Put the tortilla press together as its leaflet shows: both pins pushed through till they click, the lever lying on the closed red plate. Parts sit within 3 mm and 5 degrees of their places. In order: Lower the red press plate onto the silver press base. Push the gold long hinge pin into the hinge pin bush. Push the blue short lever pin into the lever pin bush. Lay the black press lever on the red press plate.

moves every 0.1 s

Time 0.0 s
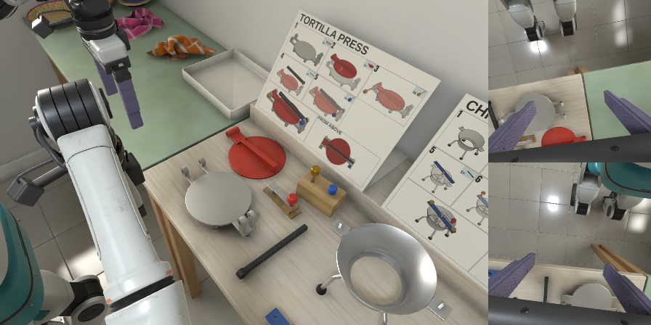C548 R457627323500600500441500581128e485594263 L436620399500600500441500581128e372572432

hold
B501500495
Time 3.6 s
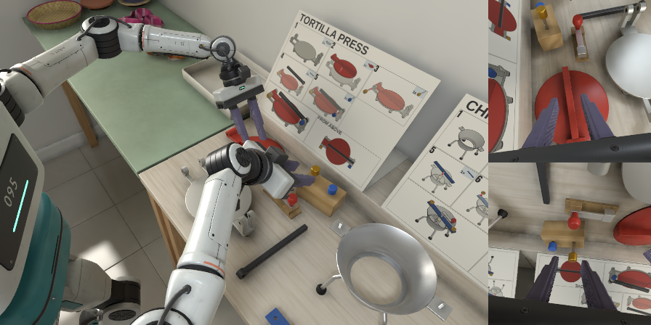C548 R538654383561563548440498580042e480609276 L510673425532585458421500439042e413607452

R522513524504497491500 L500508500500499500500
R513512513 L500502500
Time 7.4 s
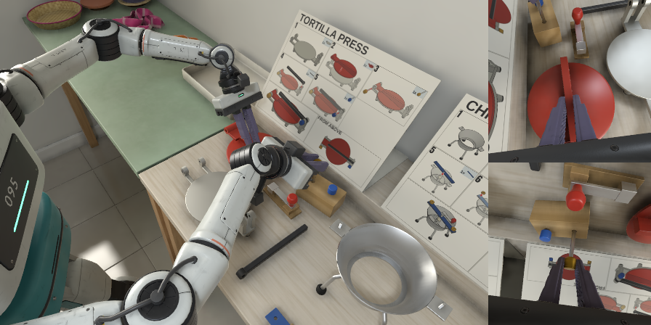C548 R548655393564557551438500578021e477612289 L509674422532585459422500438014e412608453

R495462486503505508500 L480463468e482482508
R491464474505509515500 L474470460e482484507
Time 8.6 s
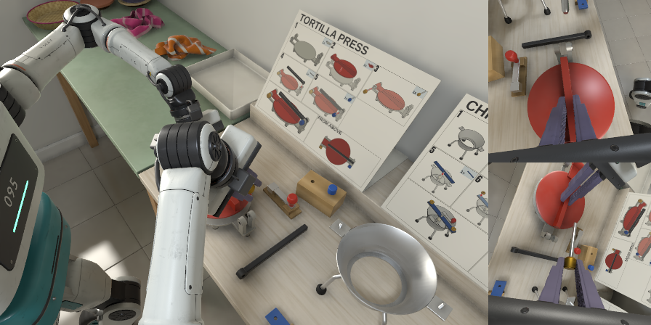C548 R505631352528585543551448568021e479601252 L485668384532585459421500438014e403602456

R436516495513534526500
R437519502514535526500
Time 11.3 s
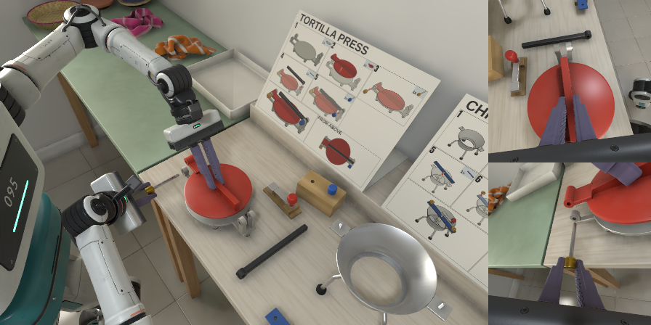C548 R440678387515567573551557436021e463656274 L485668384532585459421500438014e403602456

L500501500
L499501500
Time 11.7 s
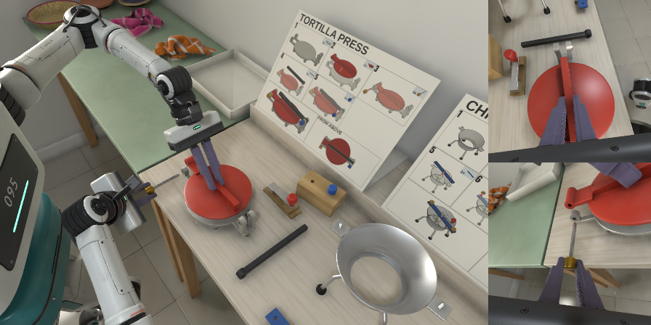C548 R440678387515567573551557436021e463656274 L485669384532585459421500438014e403602456

hold
L500496500
L500495500
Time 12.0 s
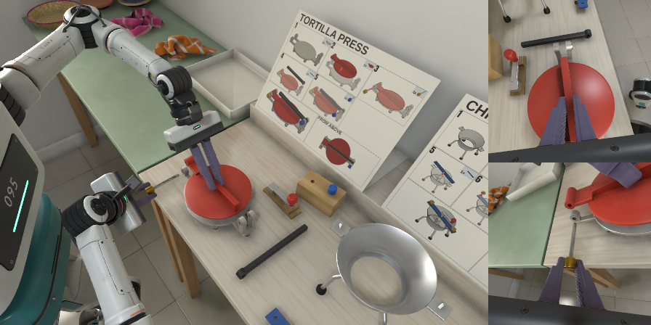C548 R440678387515567573551557436021e463656274 L485669384532585459421500438014e403602456

L500497500499500499500
L499500500
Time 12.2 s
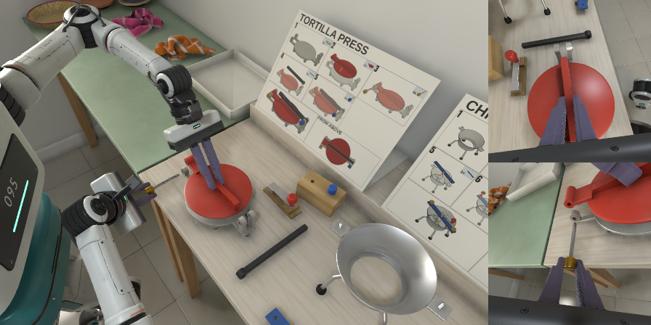C548 R440678387515567573551557436021e463656274 L485669384532585459421500438014e403602456

L499501500
hold
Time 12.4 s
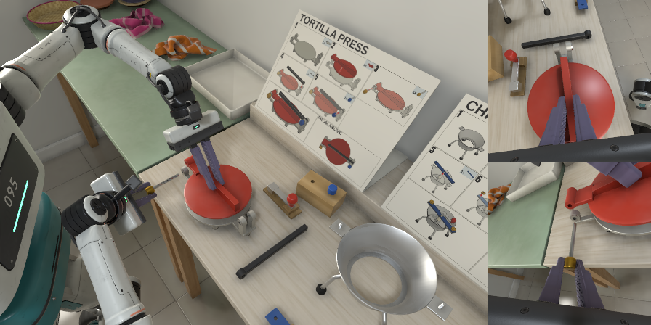C548 R440678387515567573551557436021e463656274 L485669384533585458421500438014e403602456

hold
hold
R500500501 L500500500
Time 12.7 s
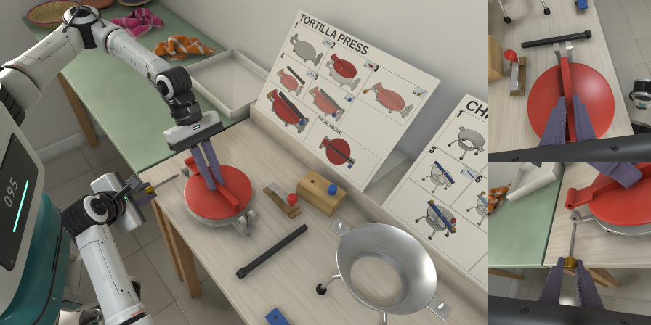C548 R440678387515567573551557436021e463656274 L485669384533585458421500438014e403602456

R501500502 L500503500
R502499503 L499507500
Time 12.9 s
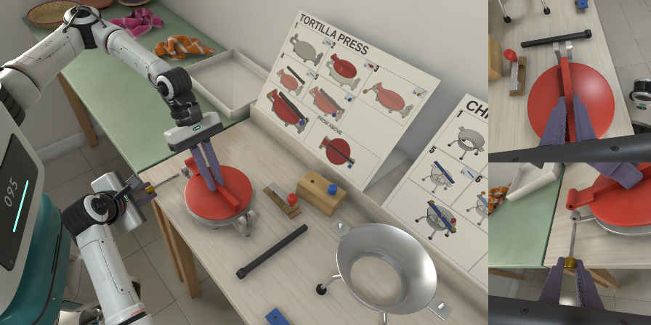C548 R440678387515567573551557436021e463656275 L485670384533585458421500438014e403603456

R502499504 L499509501
R502500503 L500509501501500500500
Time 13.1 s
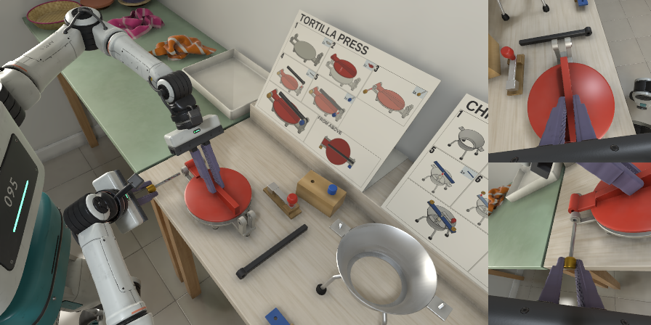C548 R441678388515567573551557436021e463655275 L485672384533585458421500438014e403604456

R502500502 L500507500
R501499501 L500503499
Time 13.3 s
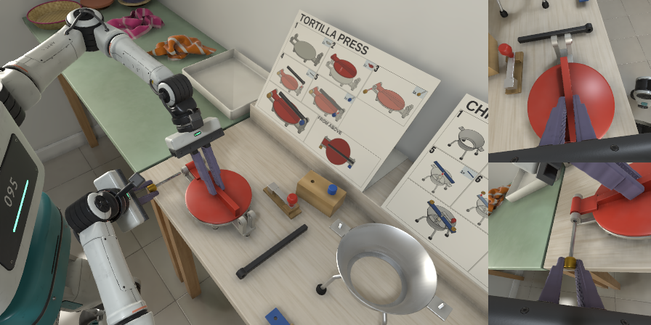C548 R441678388515567573551557436021e463655275 L485675384532585459422500438014e404604456

hold
hold
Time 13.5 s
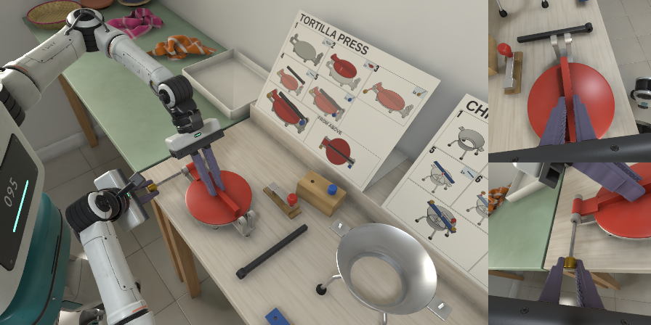C548 R441678389515567573551557436021e463655276 L485675384533585459421500438014e404604456

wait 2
R500500500500501500500
R499500500
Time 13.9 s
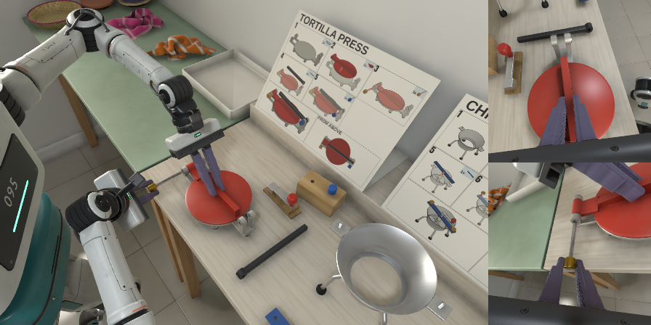C548 R441678389516567573551557436021e463655276 L485675384532585459421500438014e404604456

hold
hold
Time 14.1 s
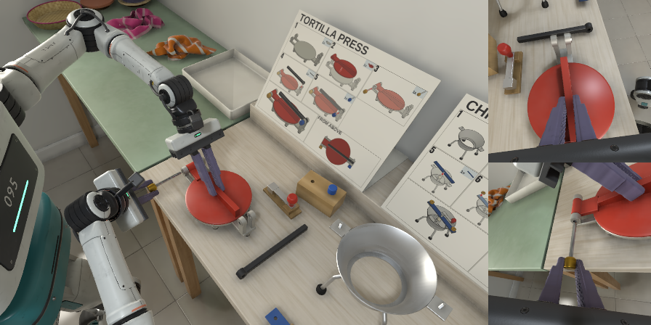C548 R441678389516567572551557436021e463655276 L485675384532585459421500438014e404604456

hold
R501500501 L500499501
R502500502
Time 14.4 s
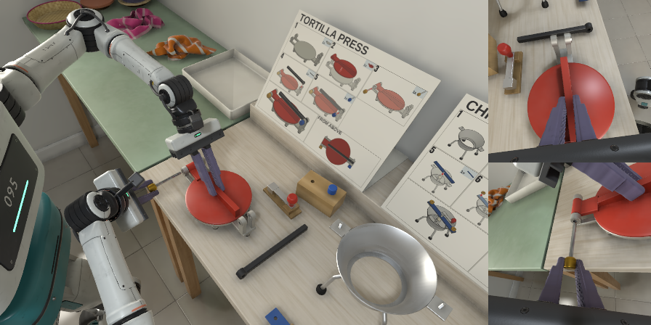C548 R441678389516567572551557436021e463655276 L485675384532585459421500438014e404604456

R503499502
R504499503500499500500
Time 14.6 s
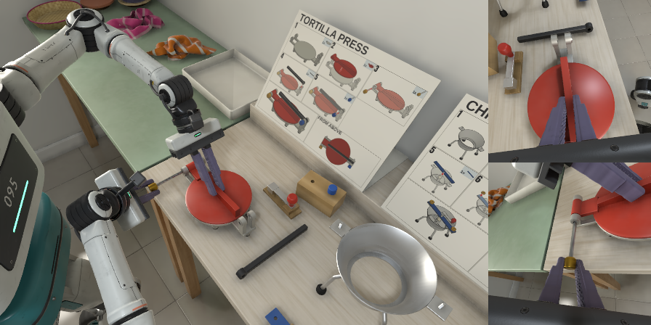C548 R442678389516567572550557436021e463655276 L485675384533585459421500438014e404604456

R506500505
R508500506
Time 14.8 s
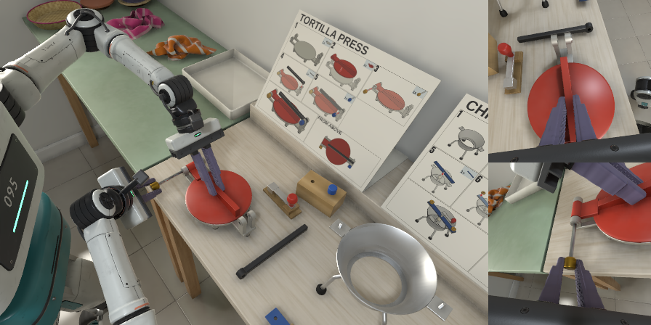C548 R443678390515567572551557436021e464655277 L485675384533585459421500438014e404604456

R509499506
R509499507e504495502 L499500500e501497499
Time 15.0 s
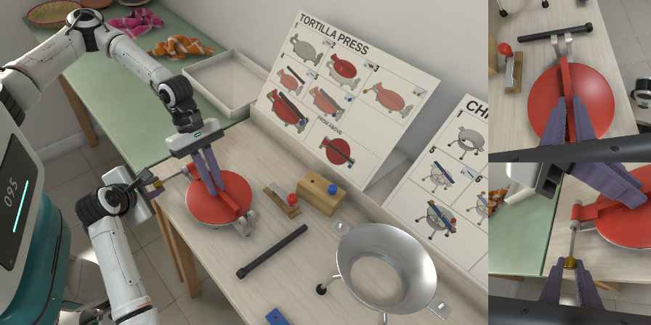C548 R445678392515567572551557436021e464654277 L485675384533585459421500438014e404604456

R509500507e503495503 L499503500e501498499
R508500506e502497502 L499507500e502501499
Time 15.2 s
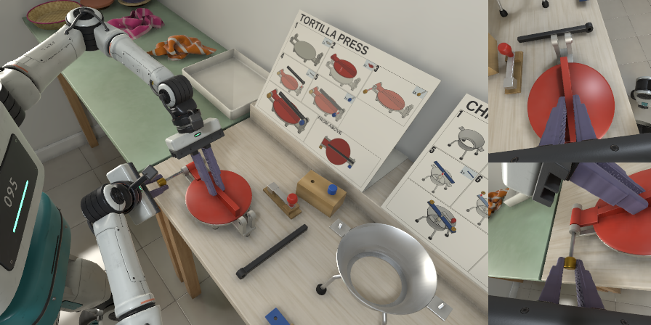C548 R447678393515567572551557436021e465653278 L485675384533585459422500438014e404603456

R506500504e501498502 L499510500
R506500504e501498502 L499513500
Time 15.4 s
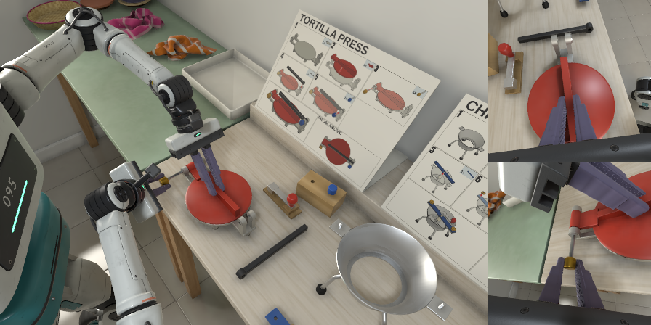C548 R448678394515567572551557436021e465652278 L485675384533585458422501438014e403604456

R508500506
R510500507
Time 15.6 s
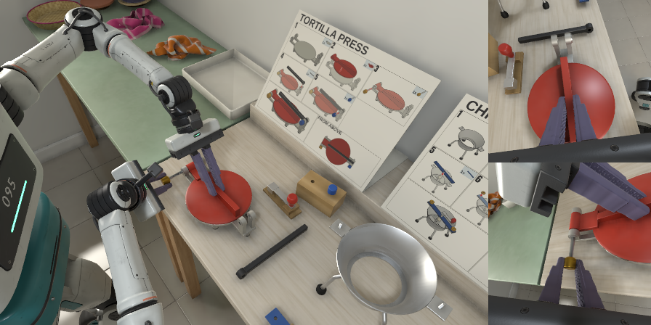C548 R449678395515567572551557436021e465652279 L485675384534584458422501438014e403604456

R510500508
R513499509
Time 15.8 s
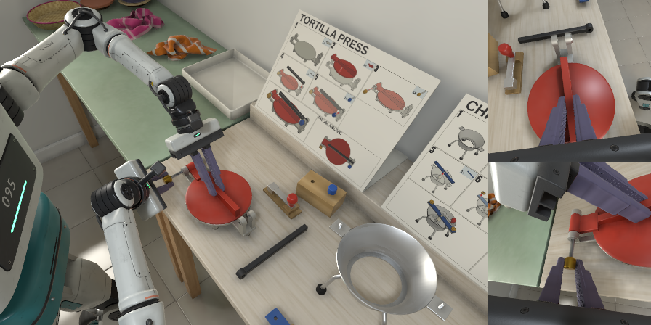C548 R450678396515568572551557436021e465651279 L485675384534584458422501438014e403604456

R515499510
R515499510
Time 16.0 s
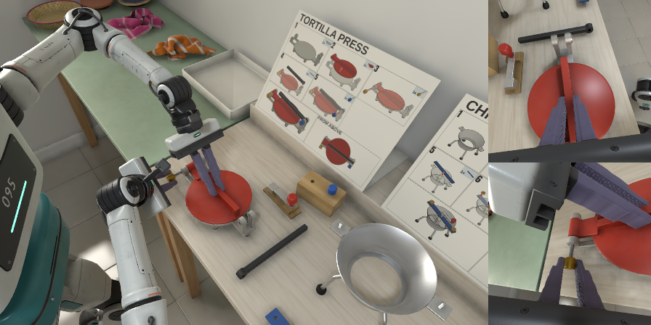C548 R453678398515568572551557436021e466651280 L485675384534584458422501438014e403604456

R514499510
R514499510
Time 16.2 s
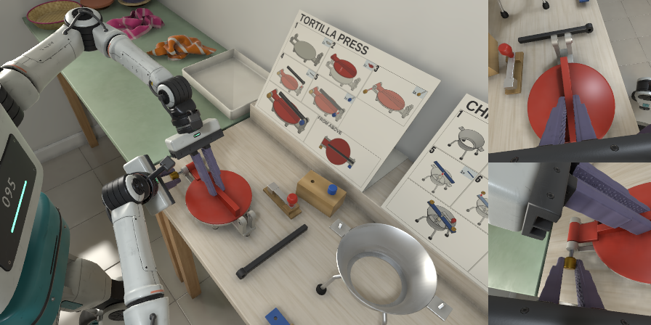C548 R455678399515568572551557436021e466650281 L485675384534584458422501438014e403604456

R513499509
R511499508
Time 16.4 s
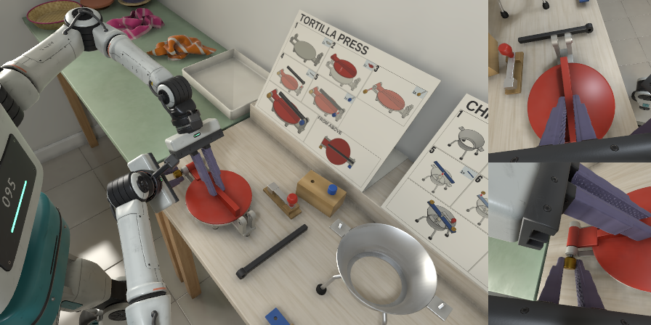C548 R456678401515568572551557436021e466650282 L485675384534584458422501438014e403604456

R509499506
hold
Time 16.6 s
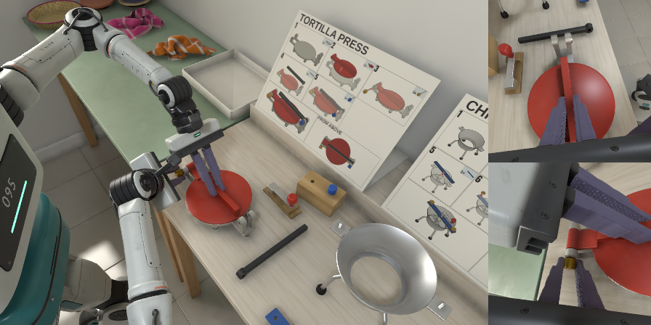C548 R457678401515568572551557436021e466649282 L485675384534584458421501438014e403604456

hold
hold
R504500503
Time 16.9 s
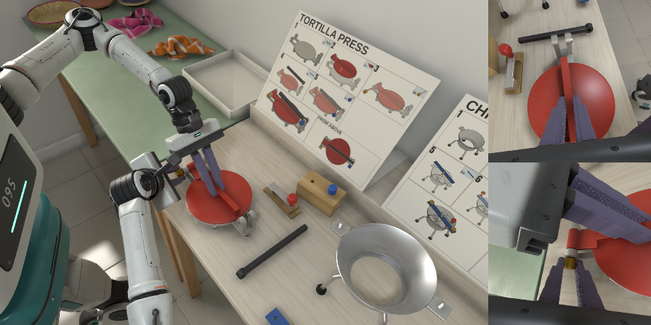C548 R457678401515568572551557436021e466649282 L485675384534584458421501438014e403604456

R503500502
R501500500
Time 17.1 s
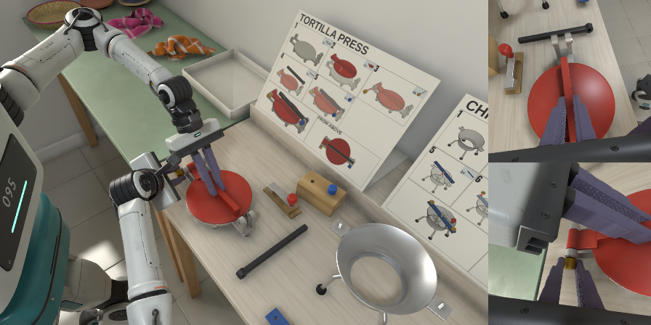C548 R457678401515568572551557436021e466650282 L485675384534584458421501438014e403604456

R499500499500500500500
hold
hold
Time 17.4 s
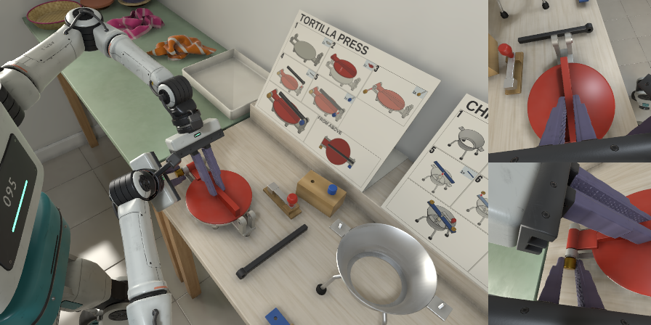C548 R457678401515568572551557436021e466650282 L485675384533584458421501438014e403604456

L500506500500500501500
R500500500500500500514 L500502500500500500518
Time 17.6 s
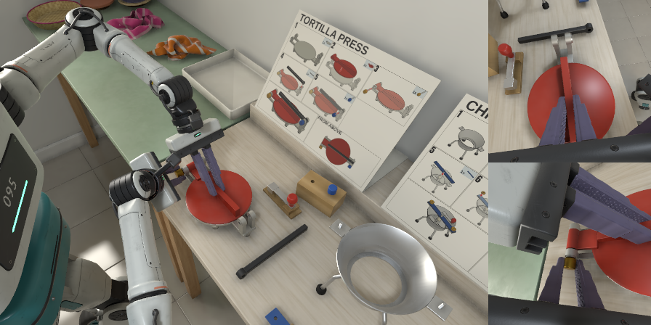C548 R457678401515568572551557436021e466650282 L485675384533584458421500438014e403604456

R500500500500500500511 L500500500
hold
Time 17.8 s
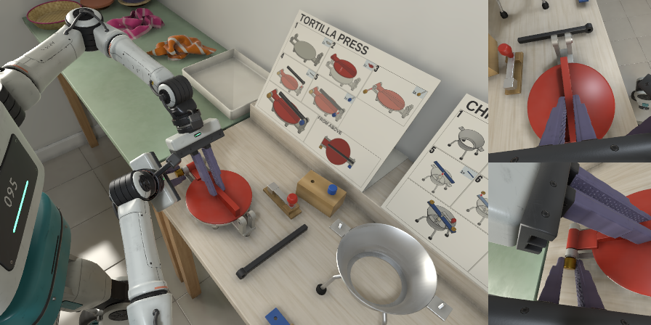C548 R457678401515568572551557436021e466650282 L485675384533584458421500438014e403604456

hold
hold
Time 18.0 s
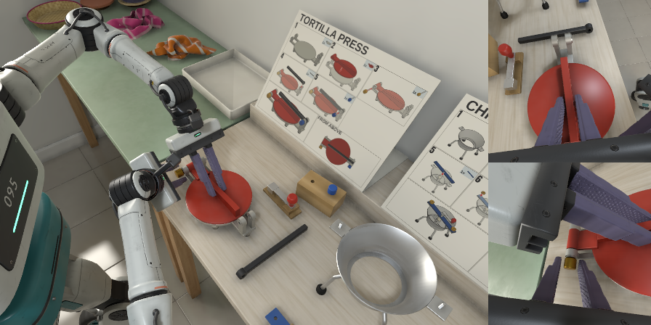C548 R457678401515567572551557436032e466650282 L485675384533584458421500438032e403604456

hold
R499499497 L500499500
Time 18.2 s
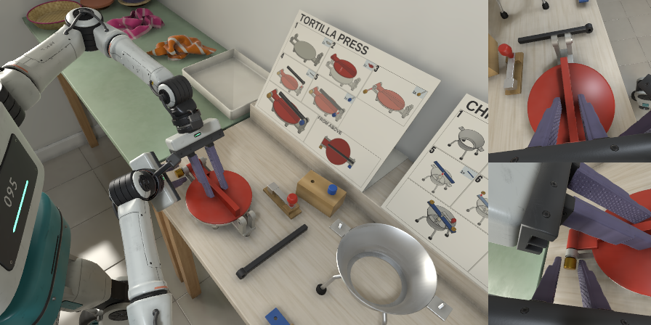C548 R457678401515567572551557436032e466650282 L485675384533584458421501438032e403604456

R496493487500501501500 L500488503502502499500
R493486474500501502504e506496482 L499477508504505498503
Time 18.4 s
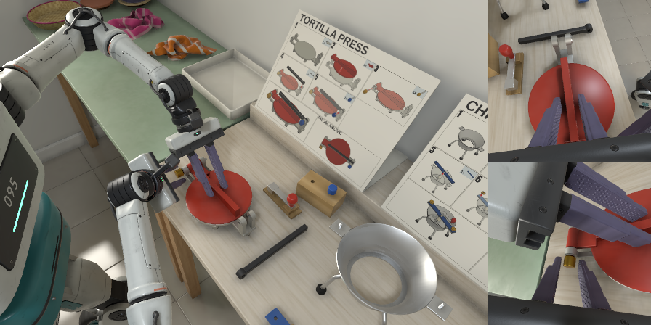C548 R457677400515568572550557436032e466650280 L485675384533585458421501439032e403603456

R497479461499503503500e510492472 L496475518509512497500
R506475453498504503508 L494478527515520495503
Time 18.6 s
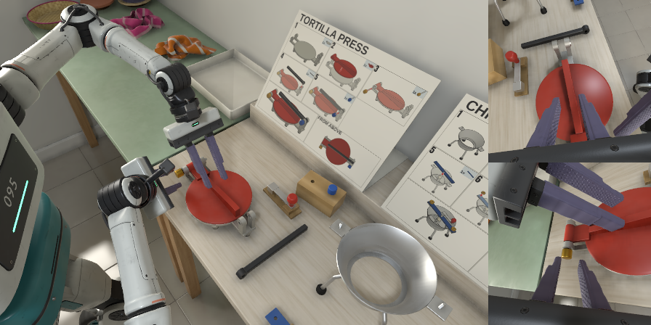C548 R456672391515568572548558434036e469648274 L484668388532586461416507446035e401601457

R522473456497504500500 L494483530520527494500
R539473464496504496500 L495489528523532495503
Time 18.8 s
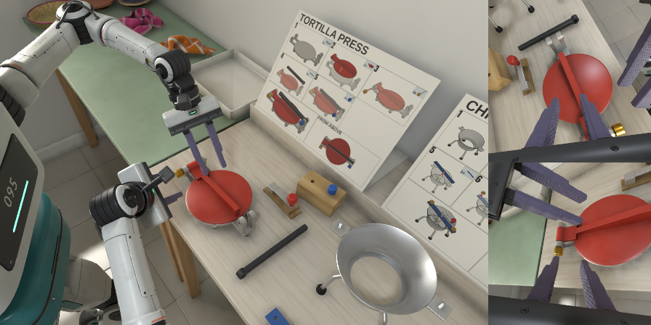C548 R458667383516569570545558432040e471645267 L483664393530589466410515460038e400599457

R553477476495504492500 L497490521524534496500
R562481486495503488500 L498489512522533497500e515484492
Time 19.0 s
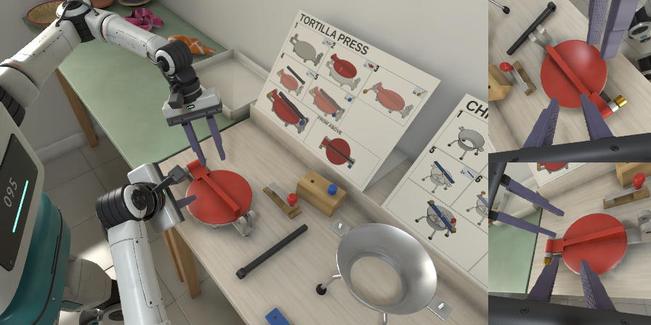C548 R468662376521570568546554430040e473640262 L482662399526593475404524487041e402597456

R566486493494501486500 L500491503518528499500
R568490496494501485503e508478497 L501493497513522501500
